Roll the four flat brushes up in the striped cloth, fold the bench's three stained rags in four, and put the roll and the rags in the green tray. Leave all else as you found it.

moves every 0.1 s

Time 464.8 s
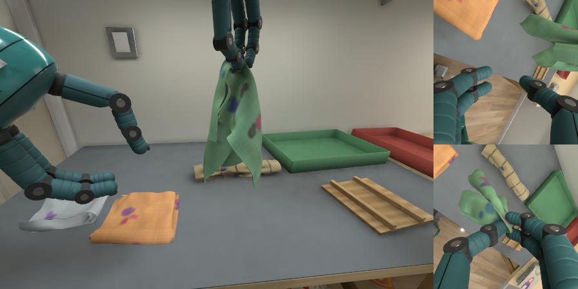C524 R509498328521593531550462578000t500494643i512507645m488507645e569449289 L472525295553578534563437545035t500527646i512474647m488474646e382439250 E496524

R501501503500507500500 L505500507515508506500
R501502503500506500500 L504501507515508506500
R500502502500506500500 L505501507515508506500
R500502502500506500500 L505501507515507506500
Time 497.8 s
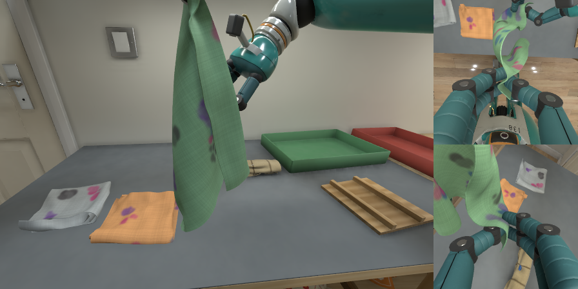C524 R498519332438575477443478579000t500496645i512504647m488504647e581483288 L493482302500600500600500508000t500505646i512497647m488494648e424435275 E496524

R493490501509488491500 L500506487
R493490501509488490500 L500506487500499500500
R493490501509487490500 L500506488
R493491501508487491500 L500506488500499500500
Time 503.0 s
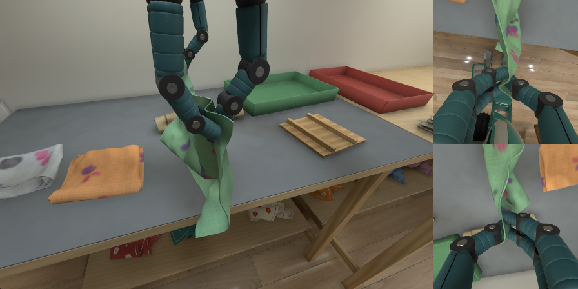C538 R486520336500600500400500491000t500497645i512504647m488504647e554463305 L499521287501600495593501536000t500505646i512497647m488494648e427450272 E485538

R516515505 L516515504
R516515505 L516514504
R516514504 L516514505
R516514504 L516515505
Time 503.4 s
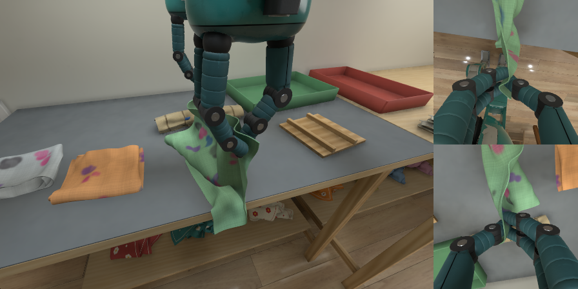C538 R493527338500600500400500491000t500497645i512504647m488504647e560467306 L506528289501600495593501536000t500505646i512497647m488494648e435455274 E485538

R516515505 L516515504
R516515505e513504500 L516515504
R516514505 L516515505
R516514505 L516514505
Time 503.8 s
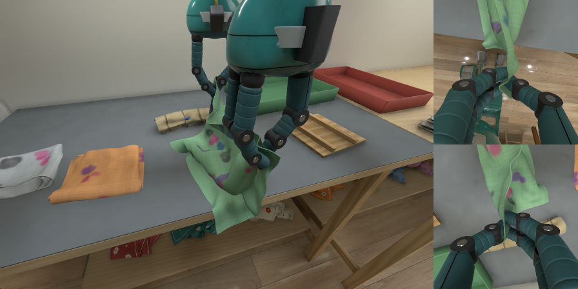C538 R500533341500600500400500491000t500497645i512504647m488504647e566469305 L513534291501600495593501536000t500505646i512497647m488494648e442459275 E485538

R516515504 L516514504
R515514504 L515514504
R513512504 L514512504
R512510504 L512510503
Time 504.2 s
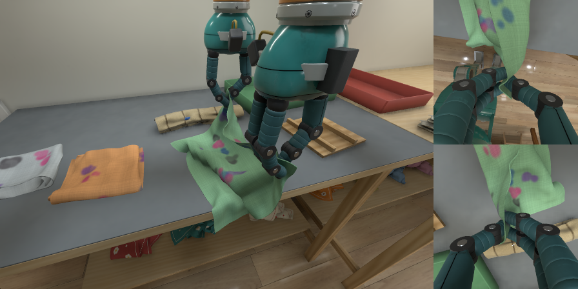C538 R506539342500600500400500491000t500497645i512504647m488504647e571472305 L520540293501600495593501536000t500505646i512497647m488494648e450463275 E485538

R511509503 L511510503
R511509503 L510509503
R511509503 L511509503
R510508503 L510508503
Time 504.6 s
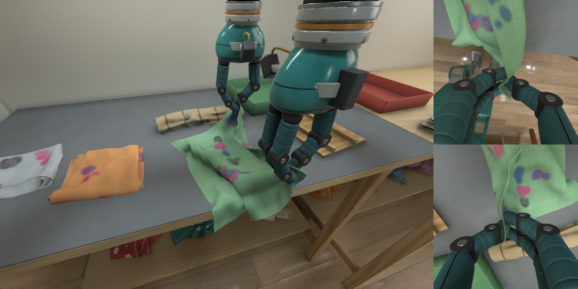C538 R511543344500600500400500491000t500497645i512504647m488504647e574474304 L525544294501600495593501536000t500505646i512497647m488494648e455467275 E485538

R506506502 L506505502
R502502501
hold
hold
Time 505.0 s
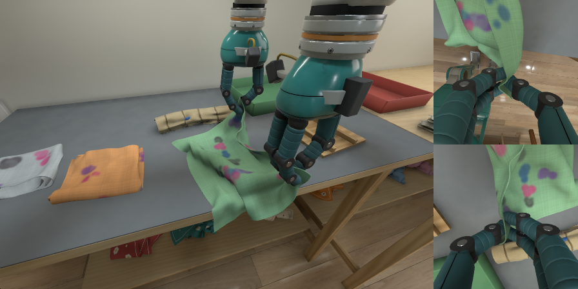C538 R513545344500600500400500491000t500497645i512504647m488504647e575475304 L527545294501600495593501536000t500505646i512497647m488494648e457468275 E485538

hold
hold
hold
R491492498 L492492497
R483484496 L484484495
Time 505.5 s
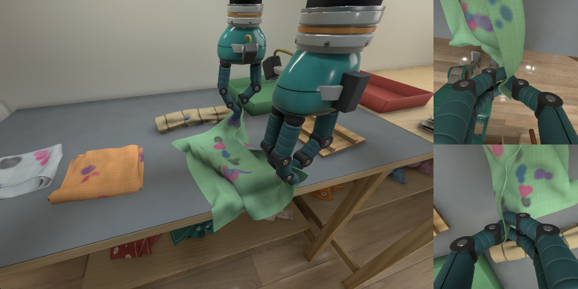C538 R510542344500600500400500491000t500497645i512504647m488504647e574474304 L524543294501600496593501536000t500505646i512497647m488494648e455467275 E485538

R479481495 L480481494
R480483495 L480482494
R480483496 L480482494
R481482496e485489502 L481482494
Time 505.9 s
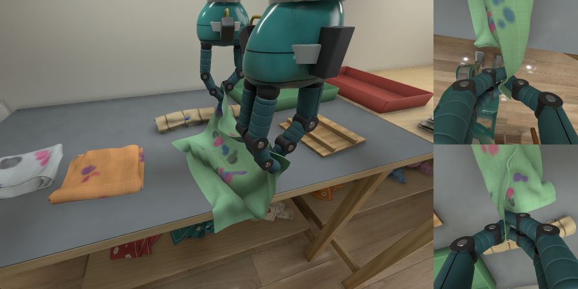C538 R502535342500600500400500491000t500497645i512504647m488504647e568471305 L515535291501600496593500536000t500505646i512497647m488494648e445461275 E485538

R481482495e485488501 L482482494
R482483495 L482483495
R482483496 L482483495
R482484496 L482483495
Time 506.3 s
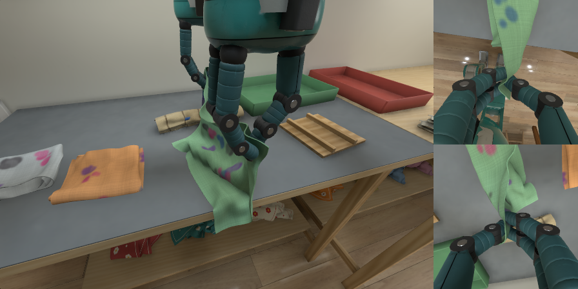C538 R494527340500600500400500491000t500497645i512504647m488504647e561467306 L507527289501600496593500536000t500505646i512497647m488494648e436455274 E485538

R482483495 L482483495
R482483495 L482483495
R482483495 L482483495
R483483496 L483483495
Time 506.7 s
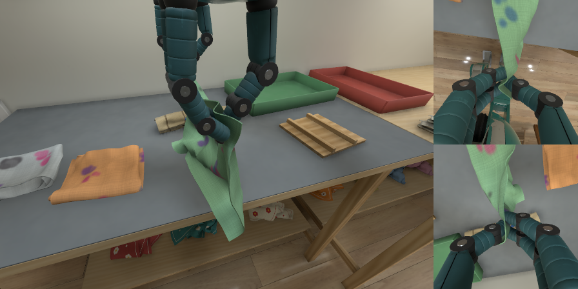C538 R486520338500600500400500491000t500497645i512504647m488504647e554463305 L500520287501600495593500536000t500505646i512497647m488494648e428451272 E485538

R485484497 L486484496
R488485497 L488485496
R489486497 L489486496
R489486497 L489486497
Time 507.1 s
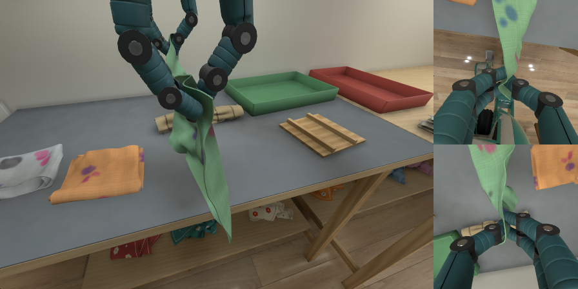C538 R480513336500600500400500491000t500497645i512504647m488504647e548460304 L494513285501600495593501536000t500505646i512497647m488494648e422447270 E485538

R489486497 L489486497
R489485498 L489486496
R489486497 L489486497
R490487497 L490487497499500500500e491490494
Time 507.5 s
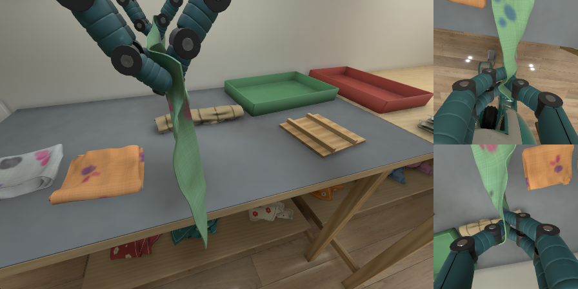C538 R475507335500600500400500491000t500497645i512504647m488504647e543456303 L489507284501600495593501536000t500505646i512497647m488494648e417443267 E485538

R494492499 L494492498
hold
hold
hold
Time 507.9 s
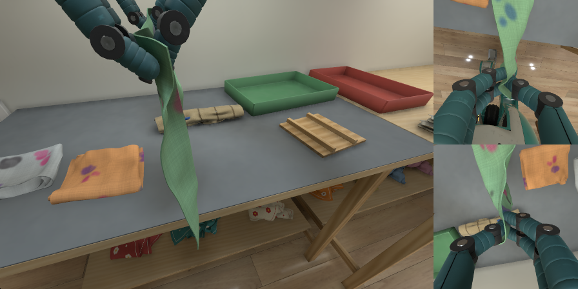C538 R474505335500600500400500491000t500497645i512504647m488504647e541455303 L488506283501600495593501536000t500505646i512497647m488494648e416441266 E485538

hold
hold
R496497499 L496497499
R493494498 L493494499
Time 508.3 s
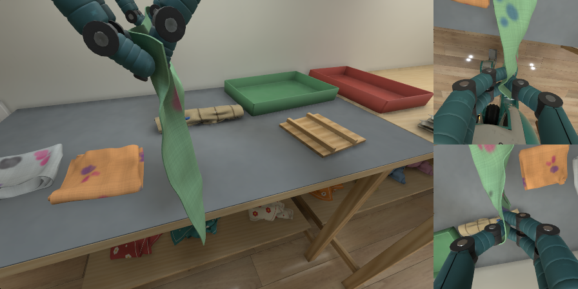C538 R473504335500600500400500491000t500497645i512504647m488504647e540455303 L487505283501600495593501536000t500505646i512497647m488494648e415441266 E485538

R491492498 L491492498
R491493498 L491493498
R491493498 L491493498
R492493498 L492493498
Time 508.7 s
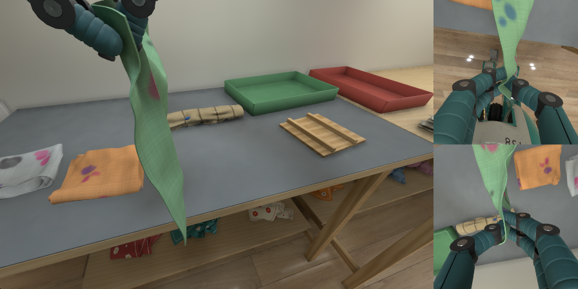C538 R470501334500600500400500491000t500497645i512504647m488504647e536453301 L483502282501600495593501536000t500505646i512497647m488494648e412439263 E485538

R493496499 L493495499
R494498499e494495497 L495498499
R495499499e495496497 L495500499
R495499499 L495499499
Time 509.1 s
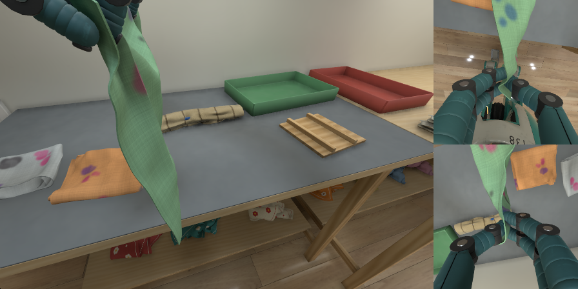C538 R467500333500600500400500491000t500497645i512504647m488504647e533452300 L481501282501600495593501536000t500505646i512497647m488494648e409439262 E485538

R495500498 L495499498
R495500499 L495500498
R497501500 L497501499
R499502500 L499503500
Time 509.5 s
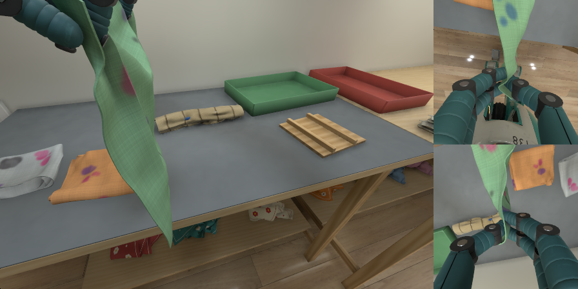C538 R465501333500600500400500491000t500497645i512504647m488504647e531452299 L479501281501600495593501536000t500505646i512497647m488494648e408439261 E485538

R500504500 L500504501
R501504500 L501503501
R504504501 L504504501
R507504502 L507505502
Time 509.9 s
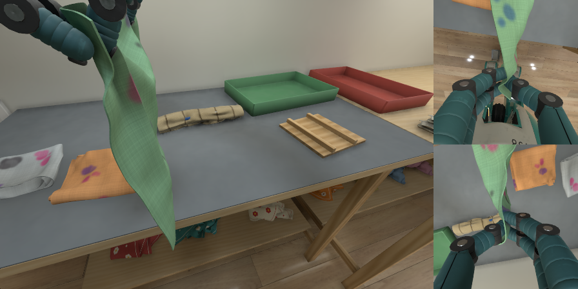C538 R466502333500600500400500491000t500497645i512504647m488504647e532453300 L480503282501600494593501536000t500505646i512497647m488494648e408440262 E485538

R509505502 L509505502
R509505503 L509505502
R509505503 L509505503
R509505502 L509505503
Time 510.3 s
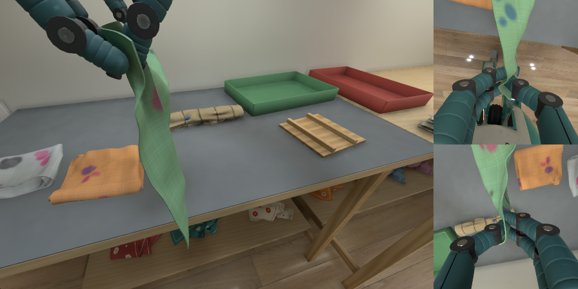C538 R470505335500600500400500491000t500497645i512504647m488504647e536454301 L484505283501600494593501536000t500505646i512497647m488494648e412441264 E485538

R509505502 L509505503
R509505503 L509505502
R510506503 L509506502
R510507503 L510507503
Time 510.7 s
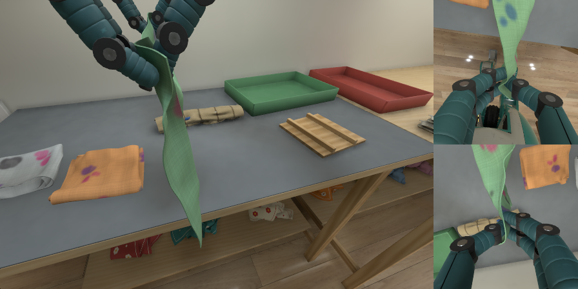C538 R475507336500600500400500491000t500497645i512504647m488504647e541456303 L489508284501600494593501536000t500505646i512497647m488494648e416442266 E485538

R510507503 L511507503
R511507503 L511506503
R511507503 L511506503
R511506503 L511507503
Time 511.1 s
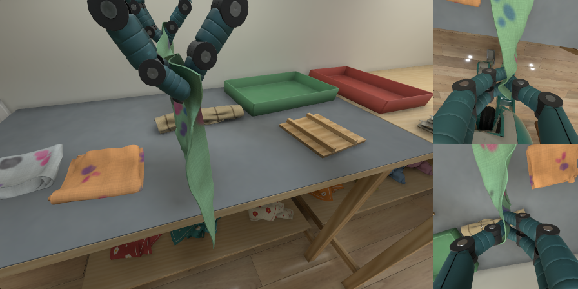C538 R479510337500600500400500491000t500497645i512504647m488504647e546458304 L493510285501600494593501536000t500505646i512497647m488494648e420444268 E485538

R511506503 L511507503
R511507503 L511507503
R511508503e511501502 L511508503
R511509503 L511509503
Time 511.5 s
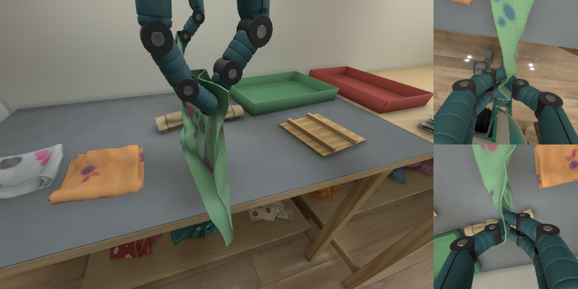C538 R484513338500600500400500491000t500497645i512504647m488504647e550459305 L498514286501600494593501536000t500505646i512497647m488494648e425446271 E485538

R511509503 L511509503
R511509503 L511509503
R511509504 L511509503
R511509503 L511509503
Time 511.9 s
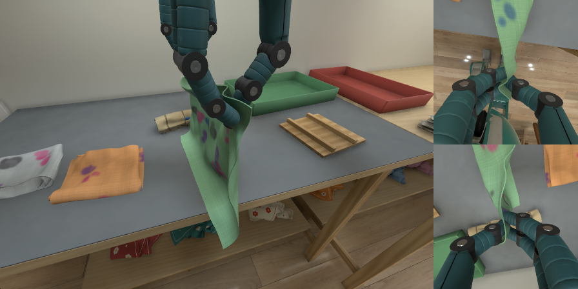C538 R489517340500600500400500491000t500497645i512504647m488504647e555461305 L503518288501600494593501536000t500505646i512497647m488494648e430449272 E485538

R511510503 L511509503
R511510503 L511509503
R511509503 L511509503
R511509503 L511510503
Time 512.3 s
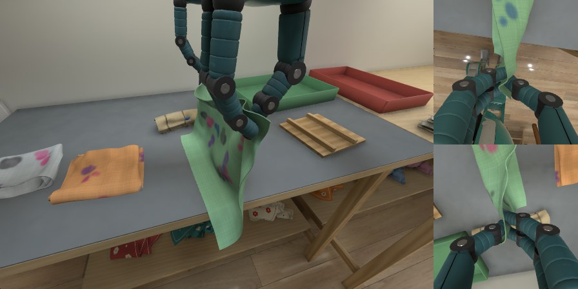C538 R494522341500600500400500491000t500497645i512504647m488504647e559463306 L508522289501600494593501536000t500505646i512497647m488494648e435451274 E485538

R512511503 L512512503
R513513504 L513513504
R514514504 L514514504
R514514504 L514514504
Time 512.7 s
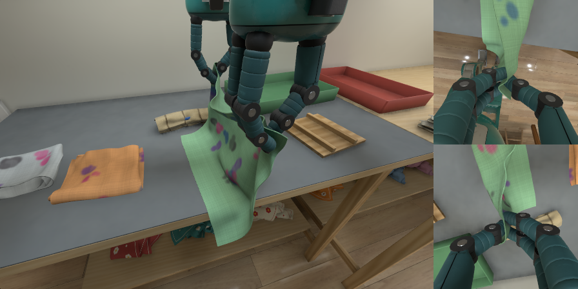C538 R500527343500600500400500491000t500497645i512504647m488504647e564466306 L514528291501600494593501536000t500505646i512497647m488494648e441455275 E485538

R513514503 L513514504
R513514504 L513514504
R513514504 L514514503
R513514504 L514514503
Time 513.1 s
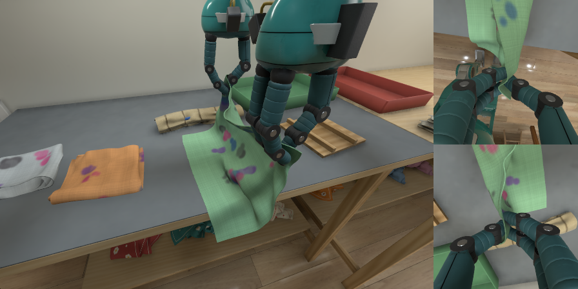C538 R505534344500600500400500491000t500497645i512504647m488504647e569469305 L520534292501600495593501536000t500505646i512497647m488494648e448459275 E485538

R513514504 L513514504
R514514504 L512513504
R512512503e509502499 L512512503
R510510503e507501499 L511510503
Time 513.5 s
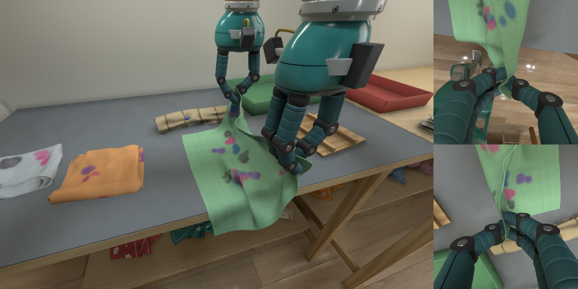C538 R511539346500600500400500491000t500497645i512504647m488504647e573472305 L525539294501600494593501536000t500505646i512497647m488494648e454463275 E485538

R509509503e506503498 L509509503
R509509502 L509509503
R509509502 L509510502
R509509503 L508509502
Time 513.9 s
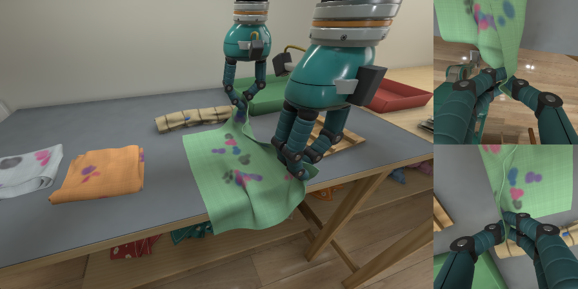C538 R515543347500600500400500491000t500497645i512504647m488504647e575473304 L529544295501600495593501536000t500505646i512497647m488494648e459467274 E485538

R506506502 L505505501
L502502501
hold
hold
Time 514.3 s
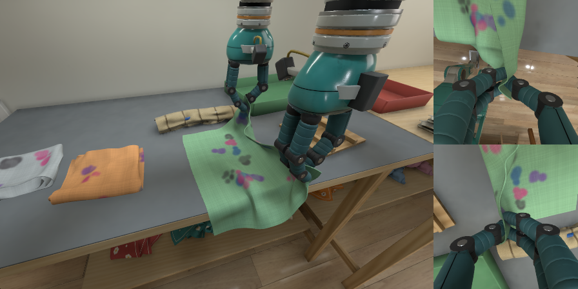C538 R516544347500600500400500491000t500497645i512504647m488504647e576474304 L530545295501600495593501536000t500505646i512497647m488494648e461468274 E485538

hold
hold
hold
R499499501
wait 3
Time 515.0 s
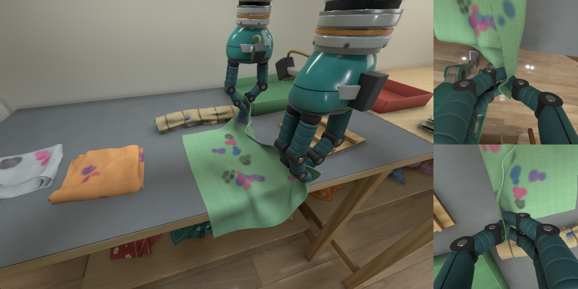C538 R516544347500600500400500491000t500497645i512504647m488504647e576474304 L530545295501600495593501536000t500505646i512497647m488494648e461468274 E485538

hold
hold
hold
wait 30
R491500498502498499500 L492500497501501498500
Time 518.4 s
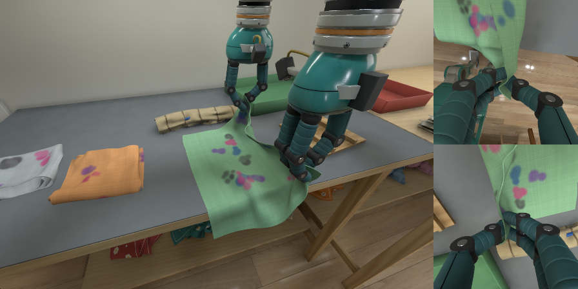C538 R516544347500600500400500491000t500497645i512504647m488504647e576474304 L530545295502600495593500536000t500505646i512497647m488494648e461468274 E485538

R482500496503496497500 L484500494501503496500
R477500495504495496500 L479500494501504495500
R478501496504496496500t500519489 L480500495502504495500
R481502496504498495500 L483502495502503494500
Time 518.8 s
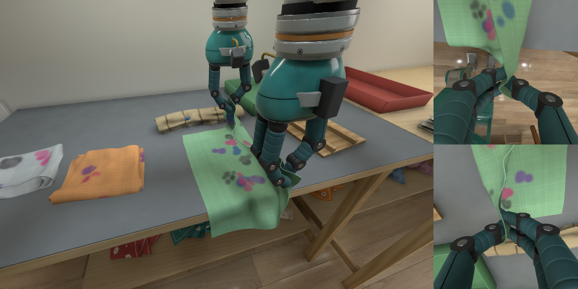C538 R506544345506600506401507485000t500497645i512504647m488504647e568474305 L522545293509600498595492531000t500505646i512497647m488494648e448467275 E485538

R483504497504499494500 L485505496502501492500
R484506497504500493500 L486506496502499491500
R484506497504501493500 L486506496502499491500
R484506497504500493500 L486506496502500491500
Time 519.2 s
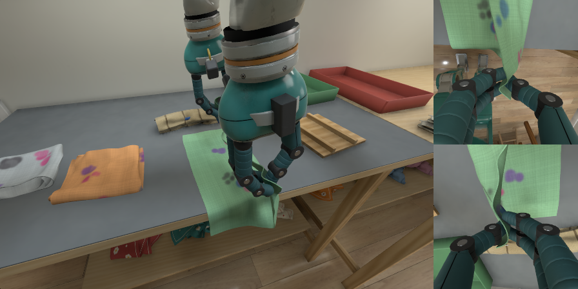C538 R500547344516598512403518486000t500498645i512504647m488504647e557475305 L516547291522598501593479531000t500505646i512497647m488494648e434469274 E485538

R485506497504500493500 L486506496502500491500
R487507498504501493500 L487507496503499491500e472506492
R489509498503501493500 L489509497503499491500
R490510498503501493500 L491510498503500490500
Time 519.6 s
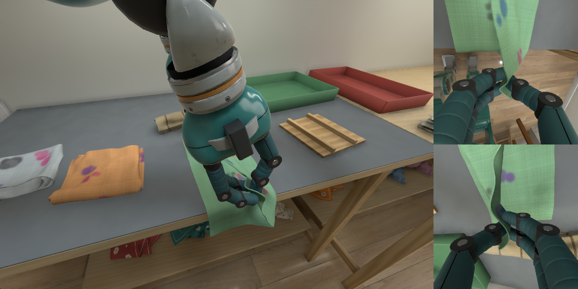C538 R494550343527595516405529488000t500498644i512504647m488504647e546476303 L511551289536593505589465530000t500505646i512497647m488494648e422473271 E485538

R490510498504500494500 L491510498503500489500
R489509498504500494500 L491509498503499490500
R490509498504501493500 L491509497503499490500
R492509498504501494500 L493510498502500491500
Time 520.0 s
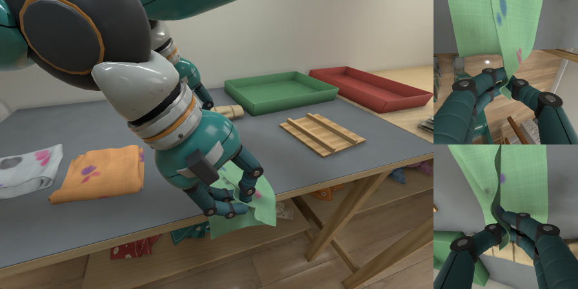C538 R490554343536591521408539491000t500498644i512504647m488504647e535479299 L507554288550586509582450529000t500505646i512497647m488494648e411480265 E485538

R494508498503500495500 L494510499502500492500
R495508499502500496500 L495509499502500493500
R495508500502501496500 L495508498502499493500
R494509499502501496500 L495508499503499492500
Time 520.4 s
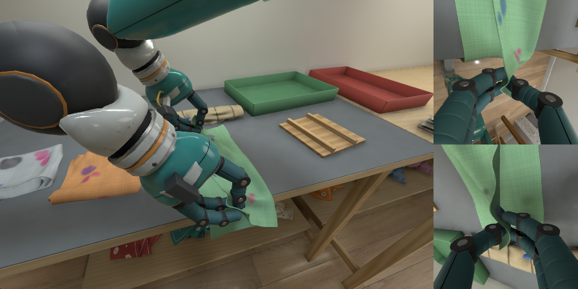C538 R488558342542587524411545493000t500498644i512504647m488504647e527482295 L506558288559580512575440528000t500505646i512497647m488494648e405486260 E485538

R494508499502500496500 L496508499502500493500
L497505499501500496500
R499501500 L499502500t500478487
hold
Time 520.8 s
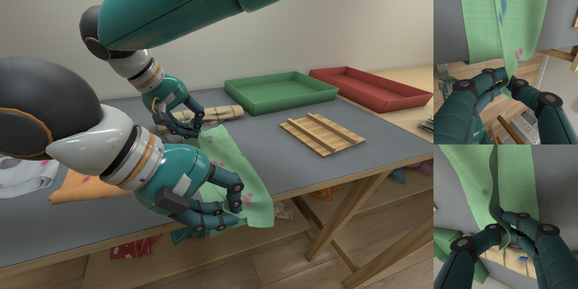C538 R487559342545586525412548493000t500498644i512504647m488504647e522484292 L505560288563576513572436527000t500505646i512497647m488494648e402489257 E485538

hold
hold
hold
R498501499 L498500499
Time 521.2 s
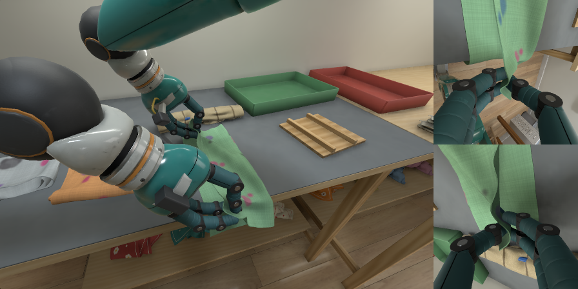C538 R487559342545586525412548493000t500498644i512504647m488504647e522484292 L505560288563577513572436527000t500505646i512497647m488494648e402489257 E485538

R497501499500500501500 L496501499
R495501499 L495501499
R495501499 L495501499
R495501498 L495501498
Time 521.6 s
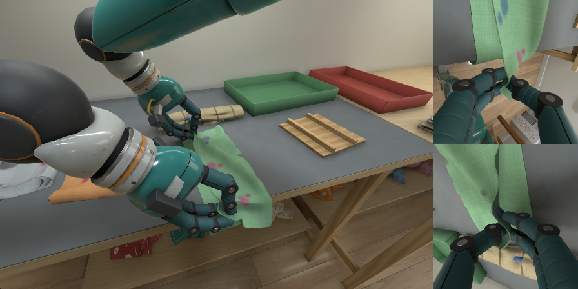C538 R485560341544586525412547493000t500498644i512504647m488504647e520485291 L503560287563577513572436527000t500505646i512497647m488494648e400489256 E485538

R496501499499500501500 L495501498m500519490
R496500499498500503500t500512493i500488493m500488493 L496501499499500503500t500484491i500511494m500513493
R496500500498499505500t500503498i500496497m500496497 L497501499498500507500t500495497i500502498m500505497
R497500501498499505500t500490501i500507499m500508499 L498500500498501508500t500507500i500491500m500494499
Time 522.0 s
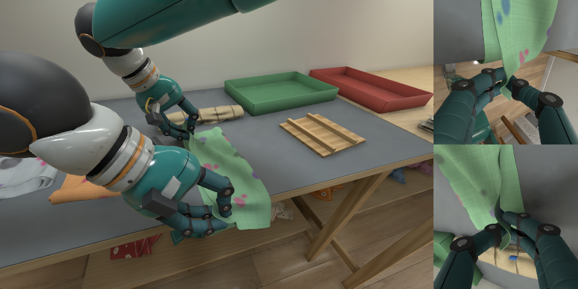C538 R483560341539589523410542492000t500498644i512505647m488505647e521485291 L501561287558581512576441528000t500506645i512496647m488493647e400487256 E485538

R497501500497499505500t500493501i500503499m500504500 L498500500498501508500t500504500i500495500m500498499
R496501499497499506500t500485502i500510499m500511500 L497501500498500508500t500511500i500488500m500491499e509489510
R497501500497500506500t500493501i500505500m500505500 L497501499498500508500t500505500i500495500m500496500
R497501501497500505500t500492500i500508500m500508500 L498500499497501508500t500508500i500492500m500492500
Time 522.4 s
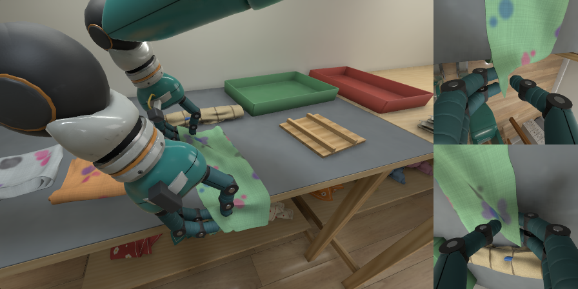C538 R481561341532593519407534489011t500485646i512513646m488513646e524484294 L499561286548587509583452529010t500514645i512487647m488487646e404483260 E485538

R496501500497499505500t500497500i500504500m500504500 L498500500497501508500t500503500i500497500m500496500
R497500500497499506500t500495500i500506500m500506500e508496505 L497501500498500508500t500506500i500494500m500494500
R497500500497499506500 L498501499498500508500i500496500
R497500500497499507500 L497500499497500509500t500503500
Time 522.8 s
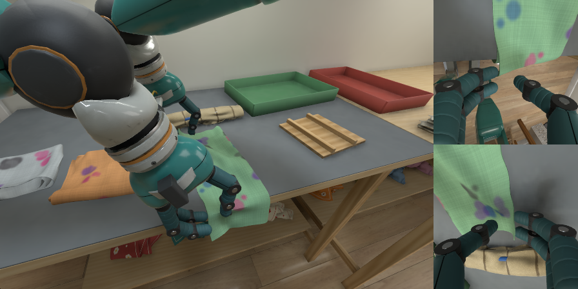C538 R479561341523596515404525487021t500480646i512518646m488519646e527483295 L498562286537593505588463530021t500520645i512482647m488482646e409480264 E485538

R496502499496499508500m500501500 L496500499497501511500
R496500500496500508500 L496499500497501511500
R496499499496500508500 L497499499497501511500
R497500499495499508500 L497500499497500511500
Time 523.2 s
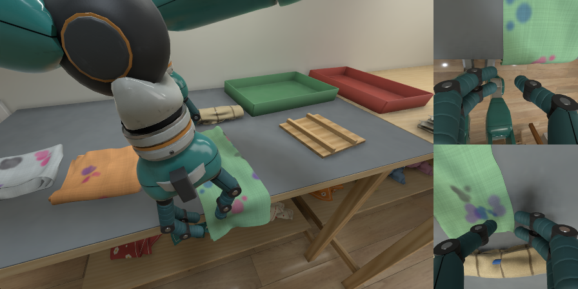C538 R478561340511599509402513485022t500480646i512519646m488519646e532484297 L496562286521598500593480530022t500520645i512481647m488481646e415476268 E485538

R496501499495499509500 L497500499497500511500
R496501499496500509500 L497500499497501511500
R496500499496500508500 L496500499497501511500
R496500499497499508500 L496500498497500509500
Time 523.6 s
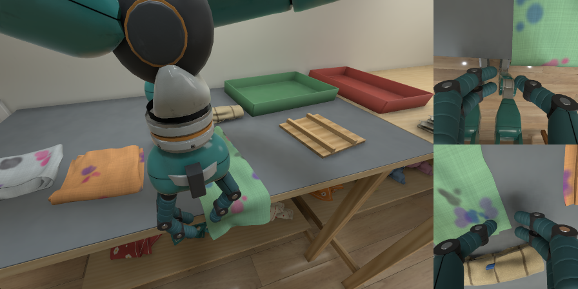C538 R475561340499600503401499484022t500480646i512519646m488519646e537485299 L494562285505600496595497530022t500520645i512481647m488481646e423473271 E485538

R495499498498499507500 L496499498498500506500
R495498498498500507500 L495499499498500505500
R495499498497500508500 L495499499499500505500
R496499499498500508500 L495499498499501505500
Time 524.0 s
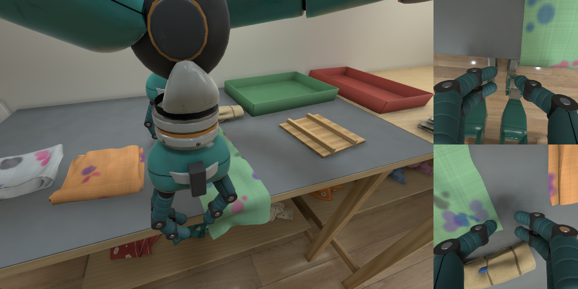C538 R473561339487599500402487484022t500480646i512519646m488519646e542487300 L491561284497600494595505530022t500520645i512481647m488481646e427472272 E485538

R497498499498500507500t500496500i500504500m500504500 L494498498499501505500t500501500i500499500m500499500
R504495496498506504500t500487500i500513500m500513500 L488493496500500501500
R512491493497512500500t500482500i500519500m500518500 L482488494502500497500
R516488492497514499500e522492507 L479485494503500495500
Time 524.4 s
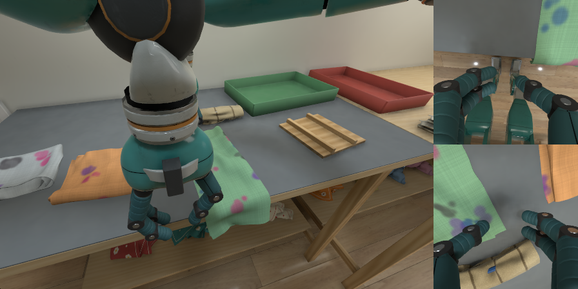C538 R476558337483599499402483496048t500467646i512532647m488532647e548487301 L485557282497600495595504529024t500521645i512480647m488480646e422469271 E485538

R516489492497514499500 L479485493502500495500
R516489493497515499500i500504500m500504500 L479485494502500495500
R516488493496515498500 L480484494502500495500
R516488493496515498500t500499500 L480485493502500495500e470486483
